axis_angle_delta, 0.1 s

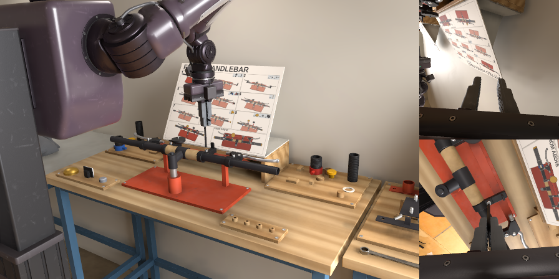R 455 -126 216, 0 0 -100, 92 -39 0, 4. L 516 310 251, 61 -79 -8, 79 61 0, 25. Base. Camera -479 -784 545, 78 54 -32, 55 -83 -5

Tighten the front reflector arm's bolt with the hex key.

right position: 0.0 0.0 -0.2; rotation: -0.24 0.06 -0.97 0.1; gripper: 0.0
left position: 0.0 0.0 0.0
base: 0.0 0.0 0.0
